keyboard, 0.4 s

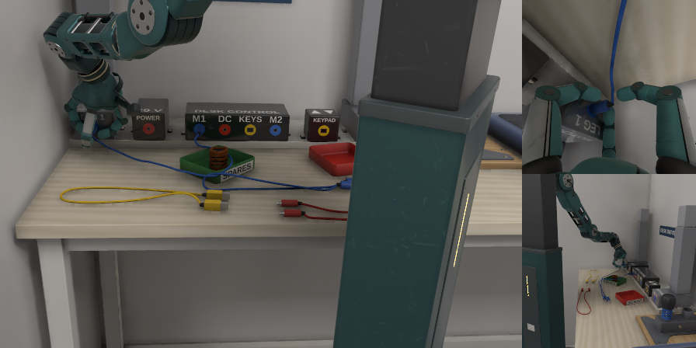R -345 378 1086, -26 95 20, -81 -10 -57, 26, tips 0 -22 137, 18 11 137, -18 10 136. Base. Camera 1189, 2 38 93, 100 -4 0

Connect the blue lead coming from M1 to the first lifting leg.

> d15 r30 s18 k1 z7 thumb 0 -3 0 index 1 2 -1 middle -3 1 0
